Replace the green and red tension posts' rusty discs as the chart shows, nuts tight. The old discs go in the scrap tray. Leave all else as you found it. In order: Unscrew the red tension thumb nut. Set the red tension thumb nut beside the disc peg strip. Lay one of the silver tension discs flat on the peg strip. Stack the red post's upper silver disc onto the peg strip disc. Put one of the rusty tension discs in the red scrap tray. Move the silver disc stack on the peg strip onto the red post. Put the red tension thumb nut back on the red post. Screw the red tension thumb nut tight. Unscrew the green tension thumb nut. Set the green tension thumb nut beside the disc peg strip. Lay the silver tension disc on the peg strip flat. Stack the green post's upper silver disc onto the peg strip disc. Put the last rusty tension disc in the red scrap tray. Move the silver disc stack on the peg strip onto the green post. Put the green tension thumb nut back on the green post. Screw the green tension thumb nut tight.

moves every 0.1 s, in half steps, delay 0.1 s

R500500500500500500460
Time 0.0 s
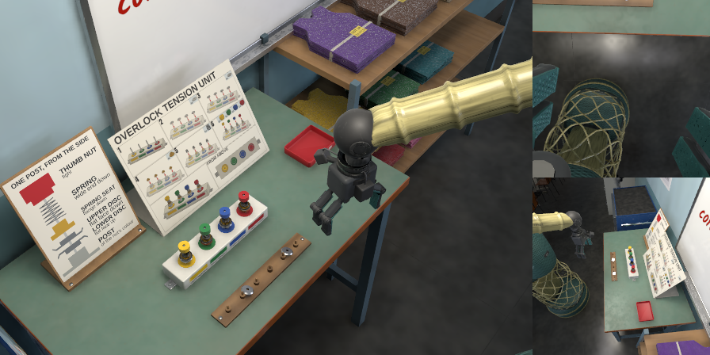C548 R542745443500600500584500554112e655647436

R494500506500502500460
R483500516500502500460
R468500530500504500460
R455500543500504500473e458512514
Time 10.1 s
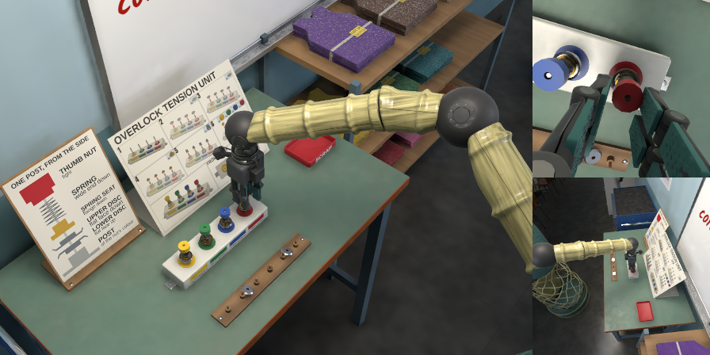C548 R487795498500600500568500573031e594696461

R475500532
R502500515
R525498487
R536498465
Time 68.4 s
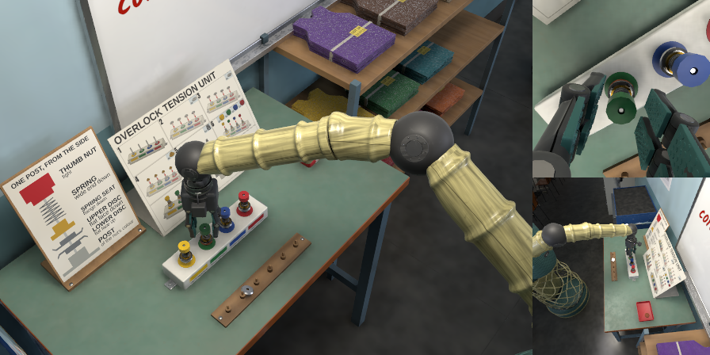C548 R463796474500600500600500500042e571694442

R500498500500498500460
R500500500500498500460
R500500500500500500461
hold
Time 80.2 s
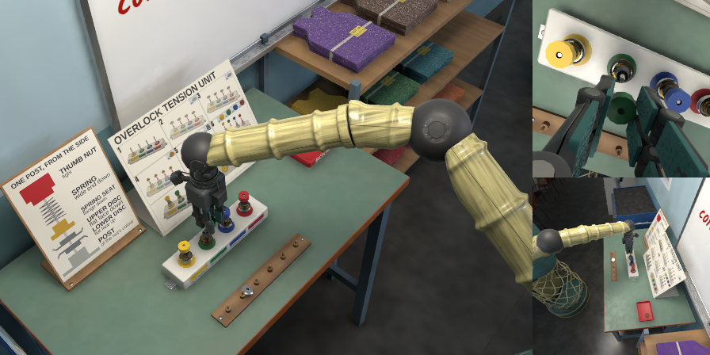C548 R469786471500600501560499580024e580693450

R572528470498504499500e555470517
R560548475498506499500e540490519
R541566482e518508516
R520584490498504499500e494524513
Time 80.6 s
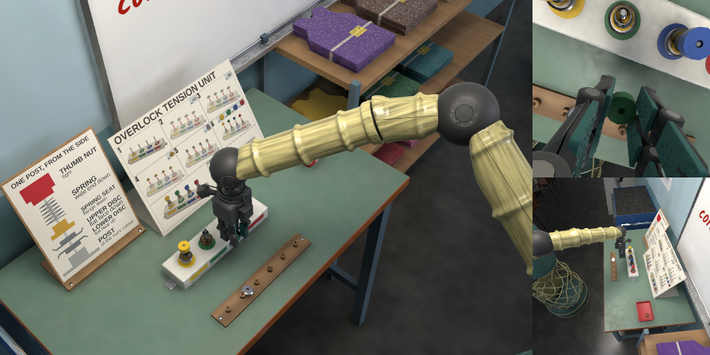C548 R483794465499600500562500578024e591686453

R508588496500504500500e482534511
R503578499500506500500e479534508
R502564501e481530507
R498544499502504501500e486522504
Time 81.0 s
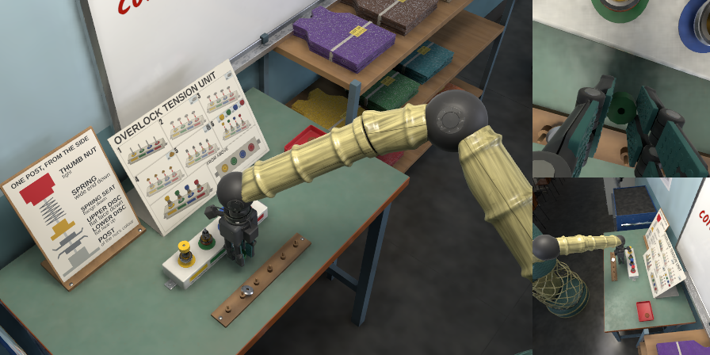C548 R485812464500600499565500576024e589692456

R500528500502504501518e491514501
R500512500500504500500
R501502498
hold
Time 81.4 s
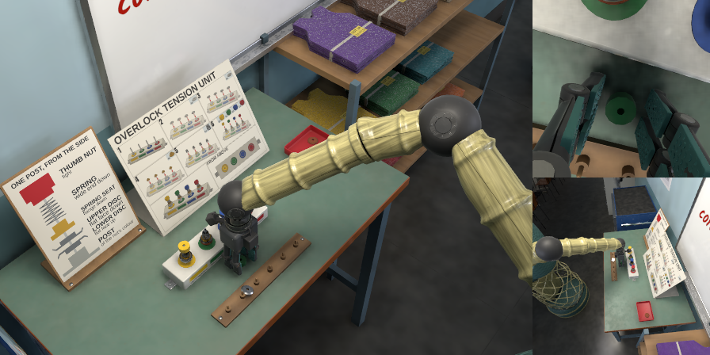C548 R484817464500600500567500574042e587696456

R500500500
hold
hold
R500486500500526500500
R500472500500554500500
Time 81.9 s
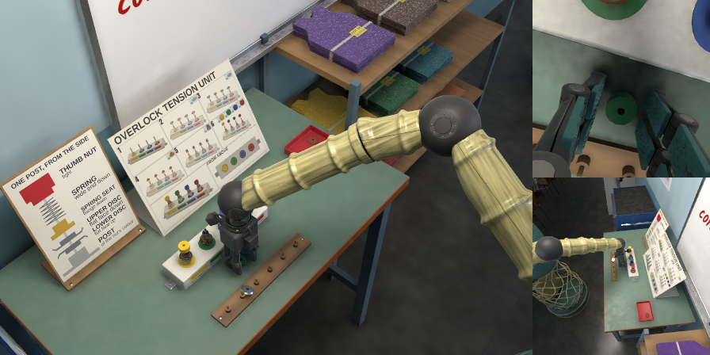C548 R485817464500600500569500572042e587696456

R499458497500564500500e496458472
R500456494500566500496e497456470
R503462482500566500500e493452462
R506472466500564500500e489450455
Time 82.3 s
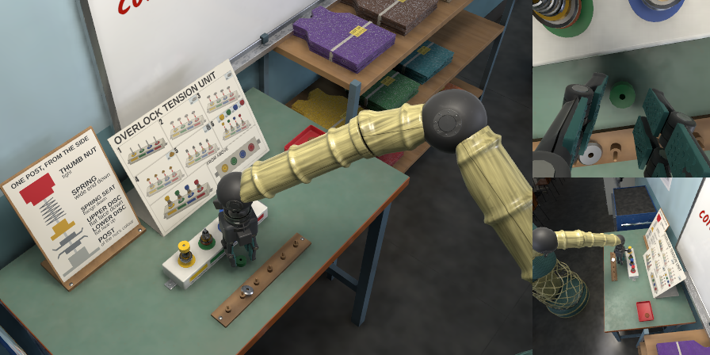C548 R484809463500600500595500531038e585687450

R507484444500564500500e483448447
R511492430500564500500e479448439
R511498430500564500500e478452437
R510500440498564499500
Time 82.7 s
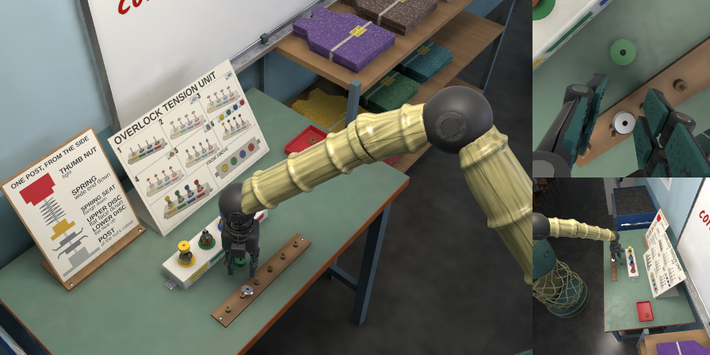C548 R487806451500600500598500483038e582676438

R507502456498564499500
R505504472500560500500
R500502485500538500500
R501502496
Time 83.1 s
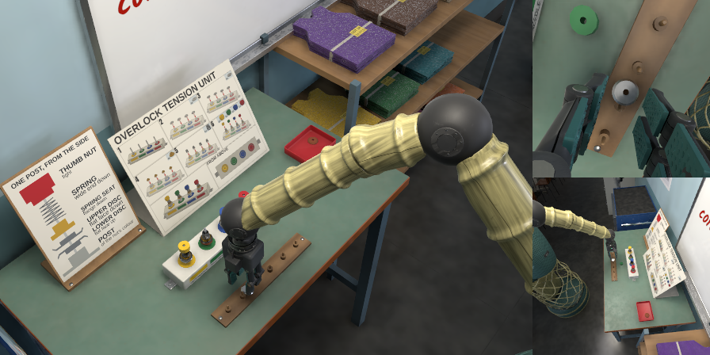C548 R488806443500600501581500441038e576668425

hold
hold
R503512499500506500500
R506526500500514500500
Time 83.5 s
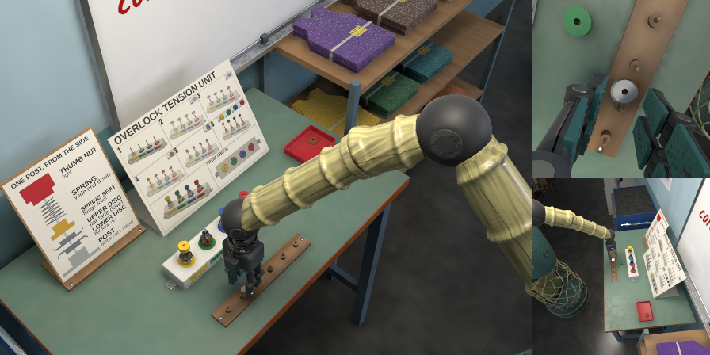C548 R488807443500600500579500439038e576668424

R505538504500518500500e484516503
R501540503500520500500
R500532500500518500500
R501518498500516500500
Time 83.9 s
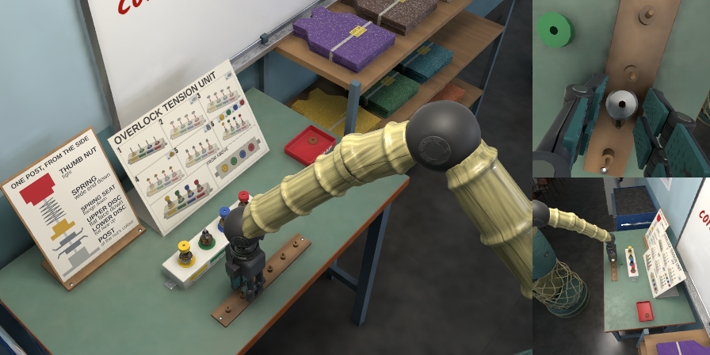C548 R489815443500600500570500428038e572671424

R501506498500510500500
R500502500
hold
R500500500500500500489
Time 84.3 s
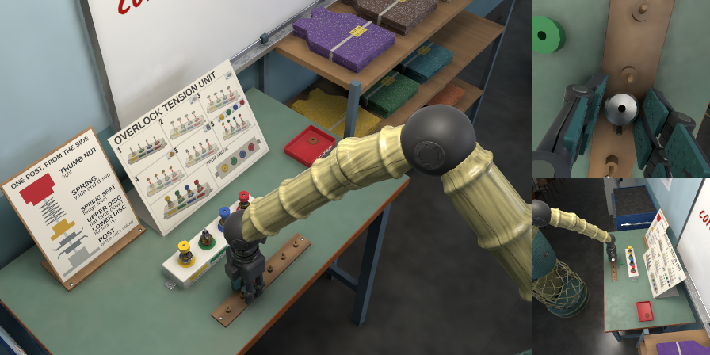C548 R489816443500600500565500424038e570672422

hold
hold
hold
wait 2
Re508504513
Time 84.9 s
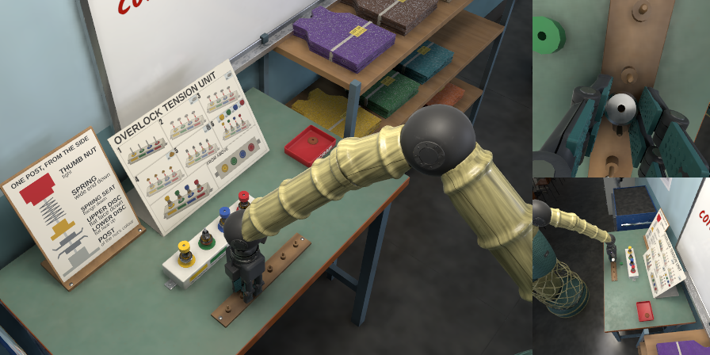C548 R489816443500600500565500424029e570672422

Re521510534
Re529516549
Re531522556
R500500500e531524556
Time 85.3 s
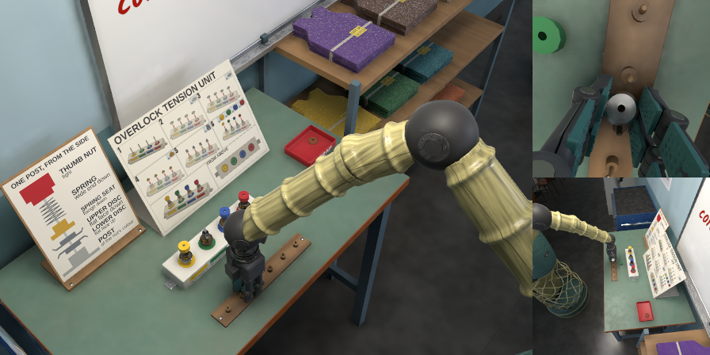C548 R489816443500600500566500424029e574674429

Re531528556
Re530528551
R500498500
R500494500
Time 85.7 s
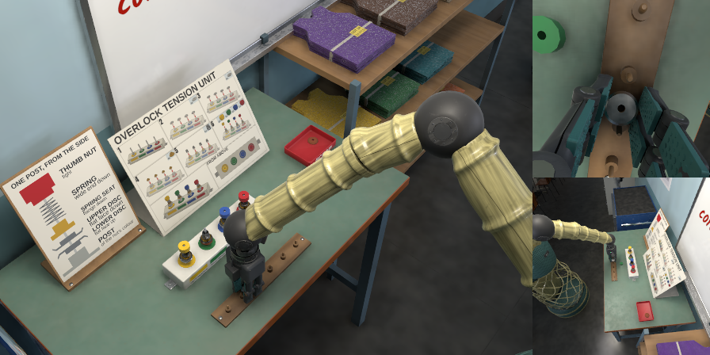C548 R489816443500600500566500424029e580680440

R499490497e507498504
R501486498
R502478501506500495500
R500470500512500487500
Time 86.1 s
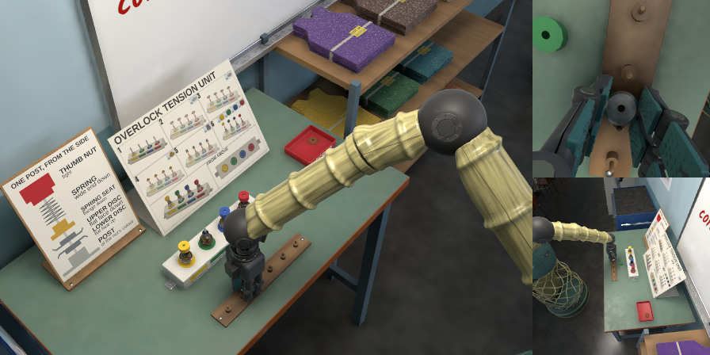C548 R489814443500600500566500424029e582680441

R495462494514500483500
R493462489514500483500
R488478486514500483500e459492450
R482498478514500483500e450508453
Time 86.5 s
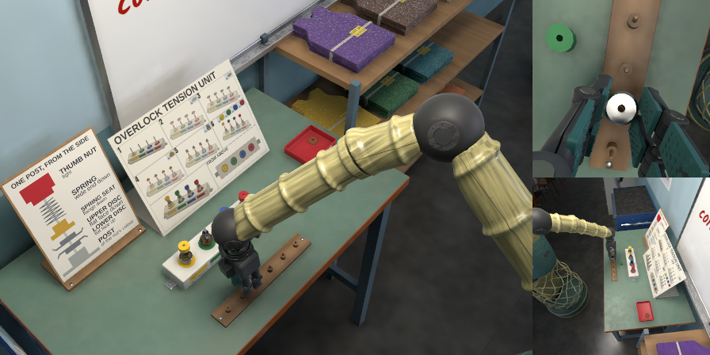C548 R488807442511599509566500425029e576674431

R484516483514500483500
R492522491513500485500
R499514497509500492500
hold
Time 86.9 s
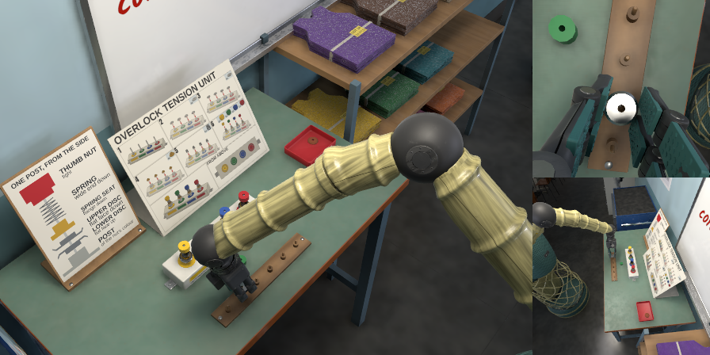C548 R485809439522596519565499424029e566677422

R502500501
hold
hold
hold
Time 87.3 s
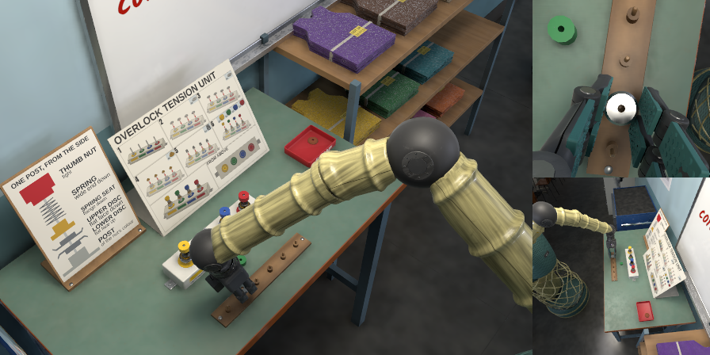C548 R486810439523595520566500424029e564677421

R500502500501500503500
R500508500501500504500
R501510498501498504500
R500508500
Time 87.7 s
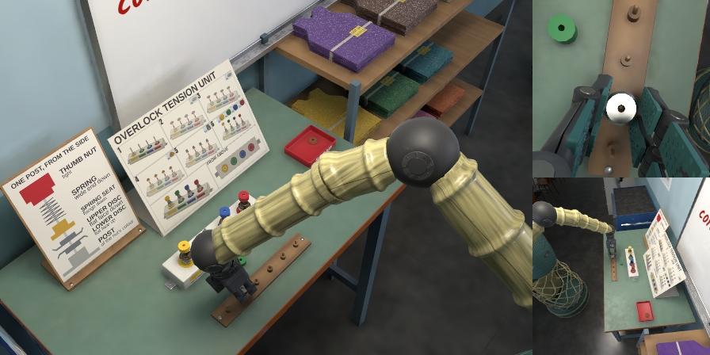C548 R486810439522595521566501425029e564677421

R500508500
R500508500
R500510500
R500510500
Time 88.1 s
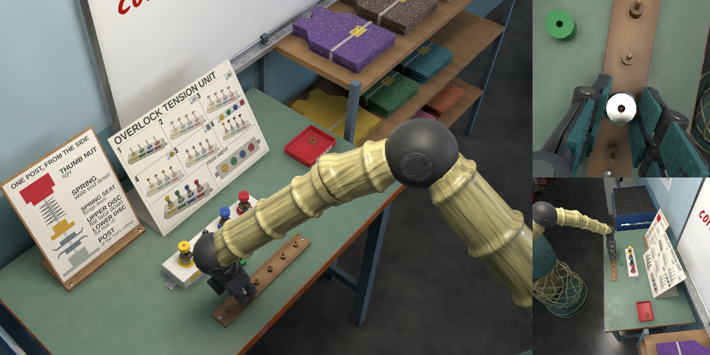C548 R486812439520596521566502425029e564677420

R500508500
R500506500500502500513
hold
R501500498500500500500
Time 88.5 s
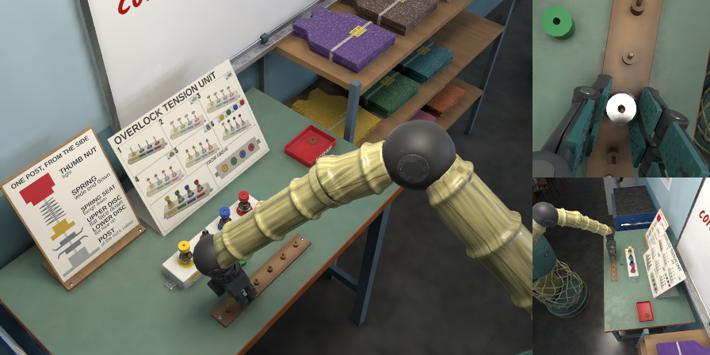C548 R486814439521596521566502425029e563678420

hold
hold
hold
R500488500497482501500e516492516
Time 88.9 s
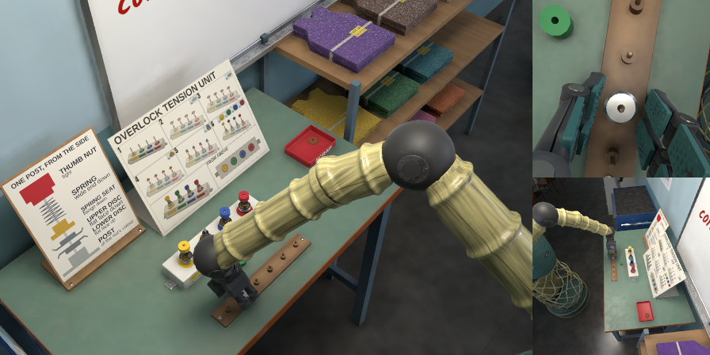C548 R486814439521596521566502425042e563678420

R497472501494464505500e534482525
R499454502494458505500e546472527
R497440503494458505500e552472529
R489428515492460504500e556476534
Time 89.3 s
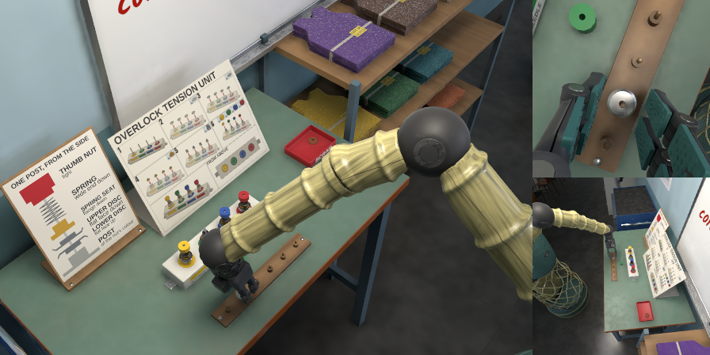C548 R485807439513597522583502444042e569675424

R480424531492460504500e552488541
R467432552493458502500e542510553
R458448568492458500500e528532559
R448466580492460500500e513550559
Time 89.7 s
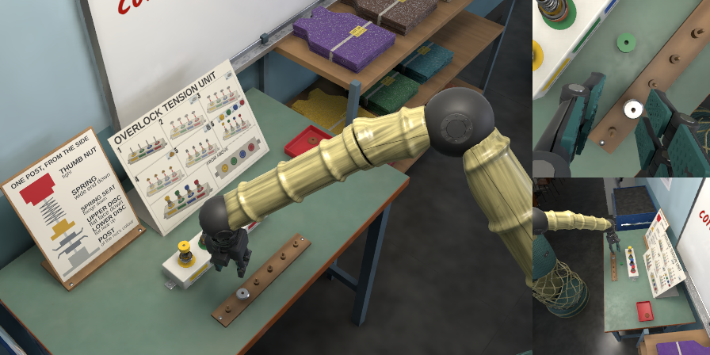C548 R480792447504598519596502472042e580672433

R445480583491460501500e502562555
R448492580493458502500e493566548
R451500575494458500500e487570542
R460510561494458498500
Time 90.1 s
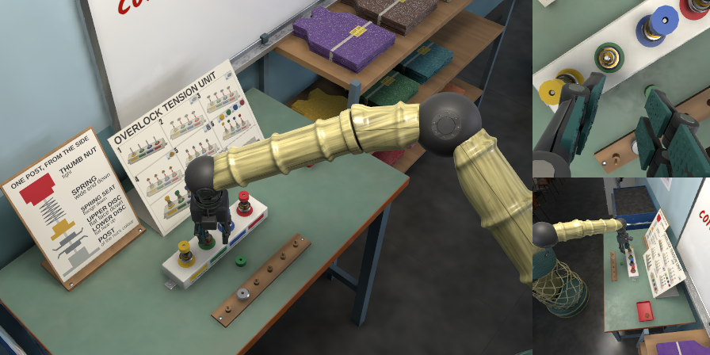C548 R468787465499599513600501503042e581685445

R471524547494460498500
R482538526494460500500
R493550510494458498500
R499558502495458496500e497554524
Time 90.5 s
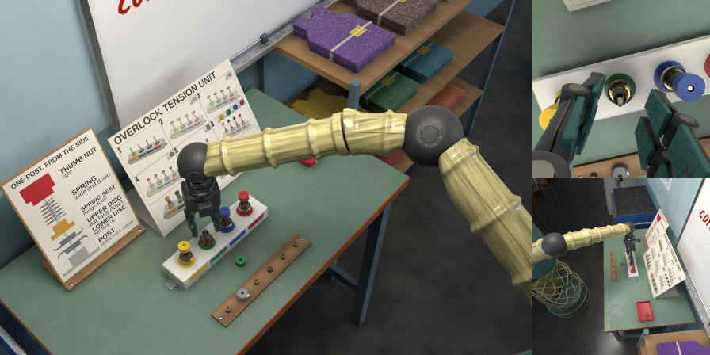C548 R463793474497600506594501534042e578698452

R501558498493458496500
R501546498493458496500
R498530499495462496500
R499516497499478497500
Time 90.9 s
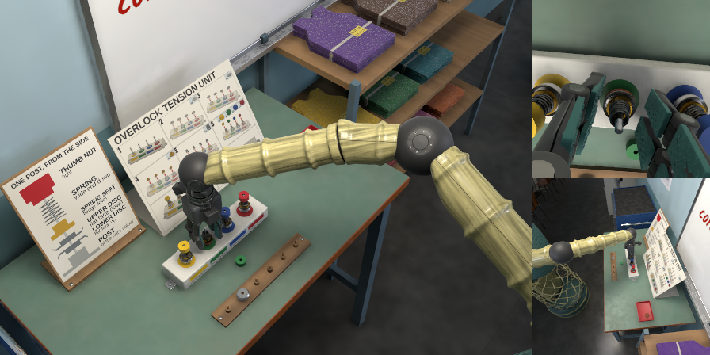C548 R463804474499600501578500562042e577709456

hold
R501500498500498500500
hold
hold
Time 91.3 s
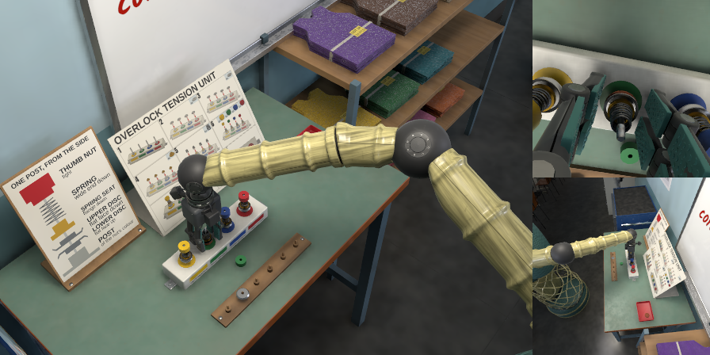C548 R463806473500600500574500568042e576712457

R500498500500496500484
R500494500500490500500
R500494500500486500500
R500496500500486500500
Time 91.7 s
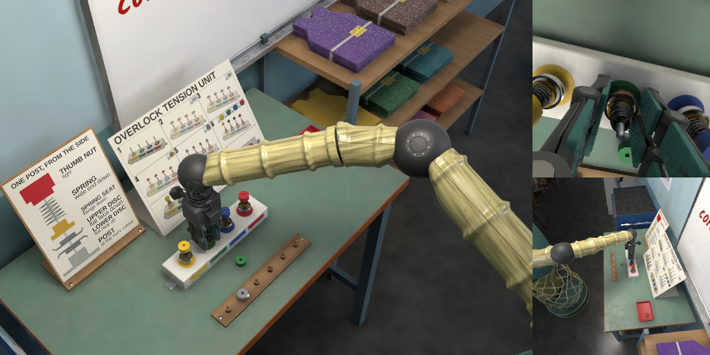C548 R463805473500600500570500571029e577712457

R500496500500486500500e505506506
R500494500500486500500
R500494500500488500500
R501494498500488500500
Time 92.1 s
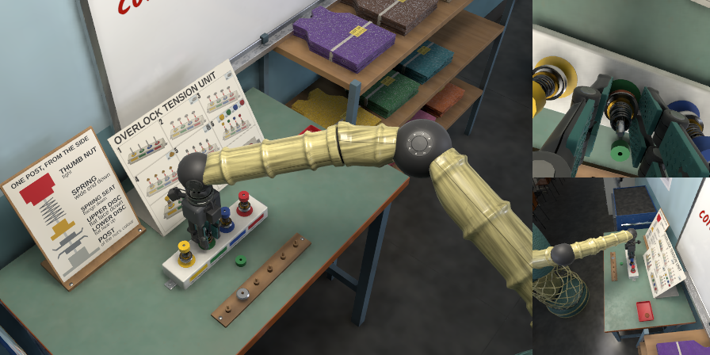C548 R463804473500600500562500578029e577712458

R501490498
R502486501
R500482500
R500482500
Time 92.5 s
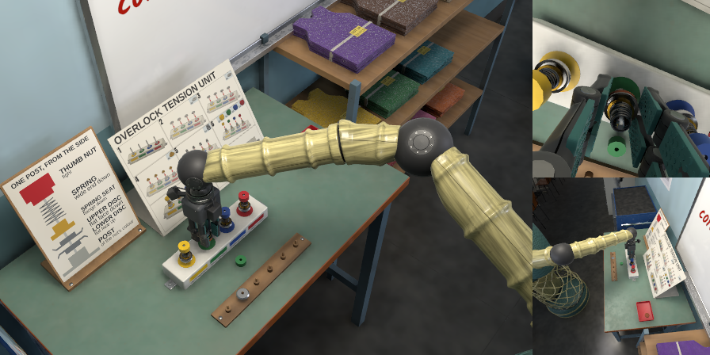C548 R463802473500600500559500581029e578711458

R500488500
hold
hold
R500510500
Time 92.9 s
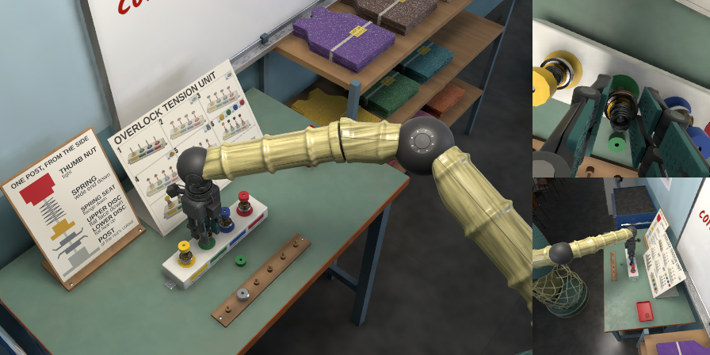C548 R463800473500600500559500581029e578710457

R500522500
R500526500e498518506
R500520500500500500513
R500510500
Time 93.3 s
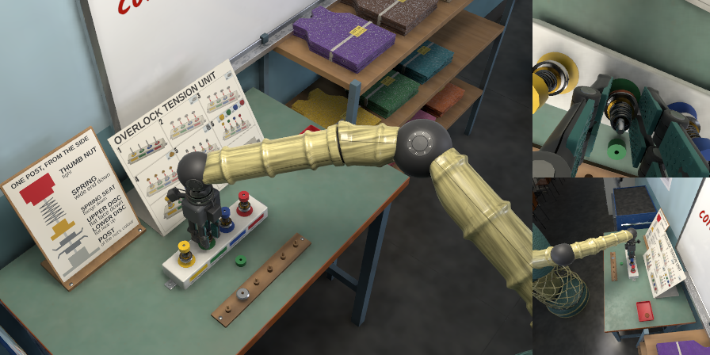C548 R463804473500600500559500581030e577712458

hold
R501500498
hold
hold
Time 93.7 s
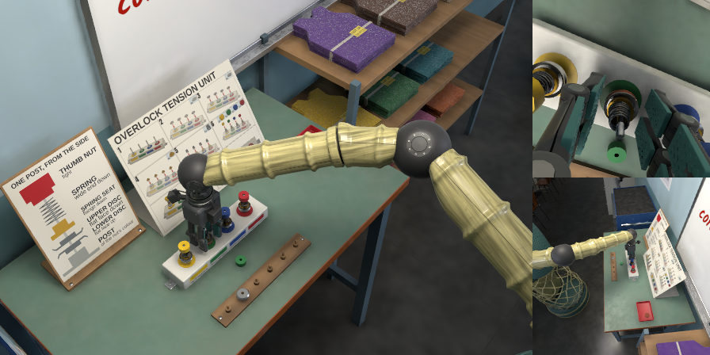C548 R463805473500600500559500581042e577713458

hold
R500498500500504500484
R498498499500510500500
R499498497500514500500
R500496500500514500500
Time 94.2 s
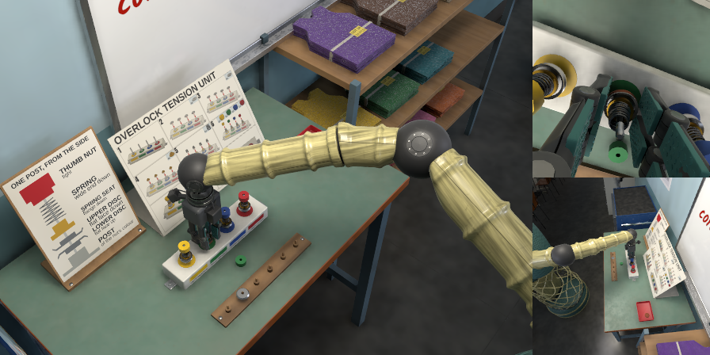C548 R463805473500600500562500579029e577713458

R500494500500514500500
R500494500500514500500
R501496498500514500500
R501494498500512500500
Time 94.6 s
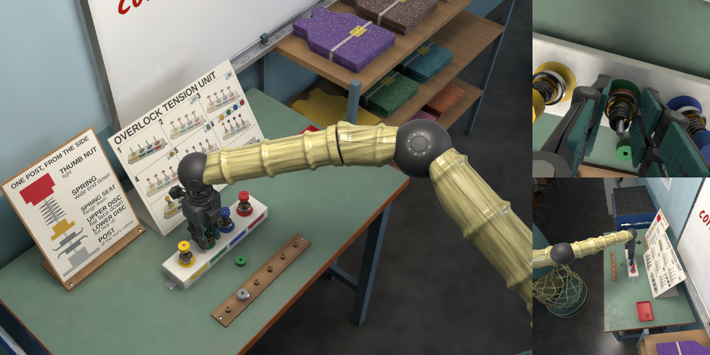C548 R463804473500600500570500571029e577712457

R500490500
R500486500500502500500
R500484500
R500482500e504496501
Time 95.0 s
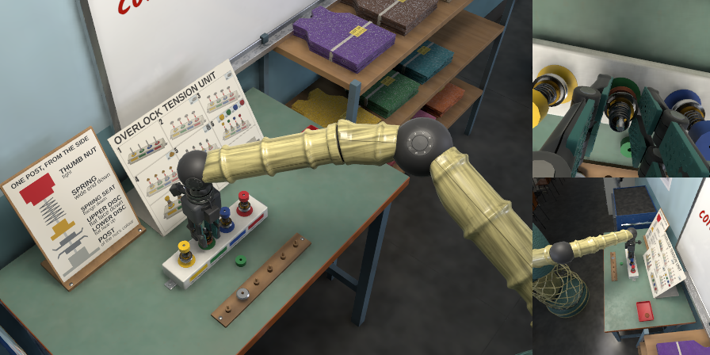C548 R463802473500600500574500567029e577710456

R500486500e503500503
hold
hold
hold
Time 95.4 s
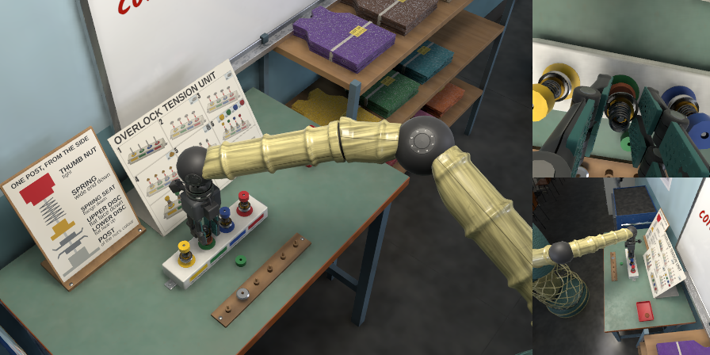C548 R463800474500600499574500567029e577709457

R501486498
R501472498
R501458498
R501452496
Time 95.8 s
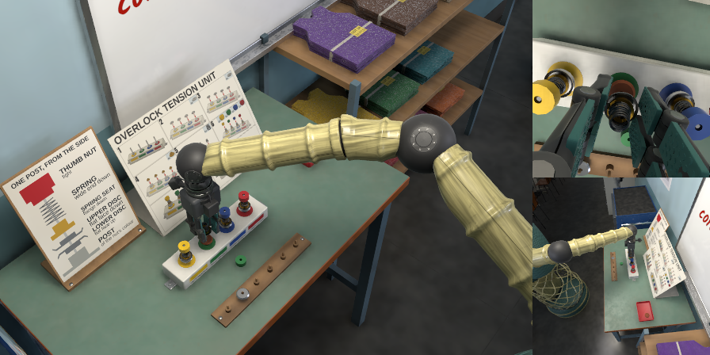C548 R463796473500600500574500567029e578708456

R510454487
R522464469e527466502
R535476448e536462505
R546486433e542454505
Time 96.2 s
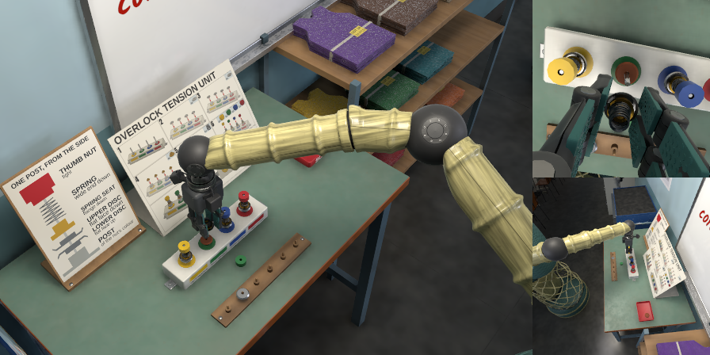C548 R466787469500600500574500567029e581701455

R555498419e545454504
R558506414e544456501
R558518415e535466501
R552526426e527476500
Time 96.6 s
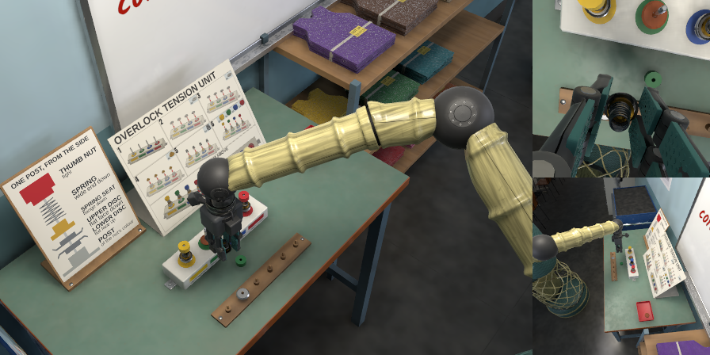C548 R478787451499600500574500567029e591690456

R539538441e512490502
R527544460e501502503
R513540479e497508503
R505530491e494512505
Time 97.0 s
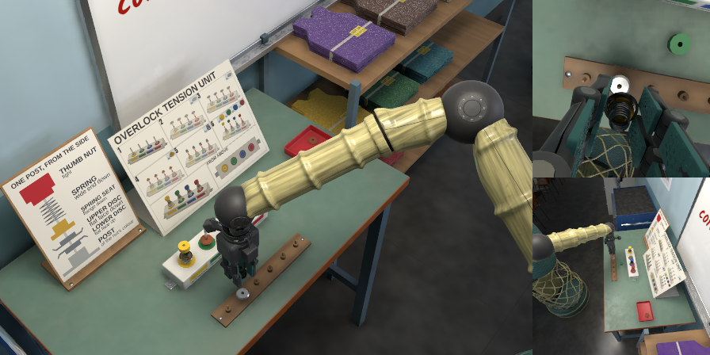C548 R486796440500600500574500567029e594687456

R501514498e497508503
Re500502500
hold
hold
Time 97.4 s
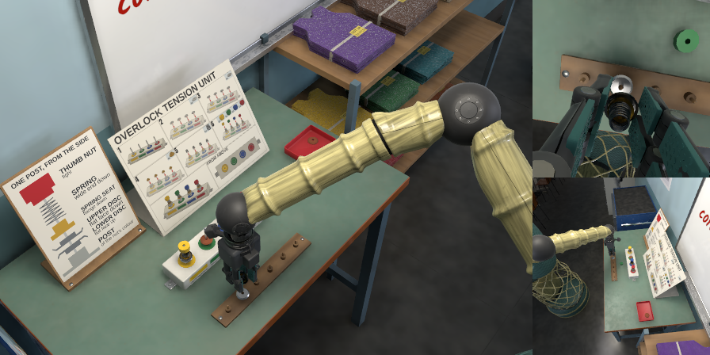C548 R486798439500600499574500567029e594689456

hold
R500512500
R501524498
R499538497e488518505
R498544499e486522506
